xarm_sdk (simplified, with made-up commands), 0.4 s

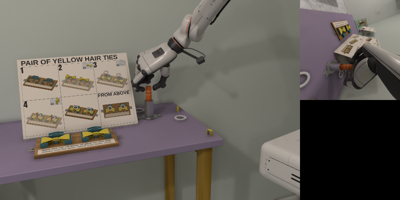R 762 103 109, 49 -6 -87, 12 99 0, 17, tips 24 40 154, 24 94 156, 9 62 105, -14 57 94, -31 55 85. Base. Camera -153 652 393, 82 -50 -29, -53 -85 -3
arm.set_servo_cartesian([762.5, 102.9, 109.4, 180.0, 29.9, 173.3])
arm.set_gripper_position(104)
arm.move_thumb(24.3, 40.0, 154.2)
arm.move_index(24.4, 94.0, 156.0)
arm.move_middle(9.1, 61.9, 105.4)
arm.move_ring(-14.2, 57.2, 94.0)
arm.move_little(-30.6, 55.4, 84.7)
base.move(0.0, 0.0, 0.0)

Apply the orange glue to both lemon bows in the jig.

arm.set_servo_cartesian([762.6, 102.7, 103.1, 180.0, 30.0, 173.3])
arm.set_gripper_position(64)
arm.move_thumb(24.4, 43.5, 154.2)
arm.move_index(25.4, 87.0, 156.2)
arm.move_middle(9.3, 61.9, 105.2)
arm.move_ring(-14.3, 57.2, 94.1)
arm.move_little(-30.2, 55.4, 85.2)
base.move(-0.2, 0.1, 0.0)
